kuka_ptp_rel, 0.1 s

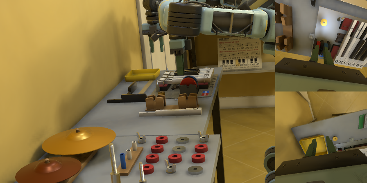R joints 139 38 -104 80 -77 88 -51, 606 -260 105, 0 0 -100, -100 0 0, 32. L joints 137 35 -96 117 -79 87 -98, 438 122 90, 0 1 -100, 1 -100 -1, 17. Torso joints 316. Base. Camera 146 1732 468, 27 -93 -26, -96 -25 -11

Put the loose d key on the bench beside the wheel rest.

L: PTP_REL {A1 -0.36, A2 -4.53, A3 0.63, A4 -2.65, A5 0.13, A6 0.04, A7 1.94}
